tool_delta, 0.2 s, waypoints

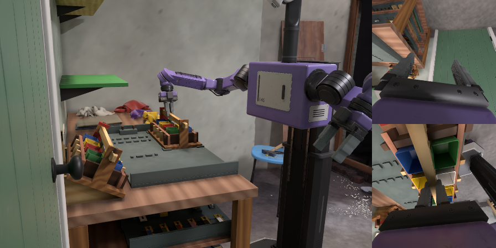R -85 336 1673, 11 94 -32, 94 0 34, 15. L 387 260 819, -57 82 -3, 6 0 -100, 94. Base. Camera 470, 0 23 97, 100 -1 0

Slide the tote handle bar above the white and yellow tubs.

R500500500500500500515 L500500500 B500500500
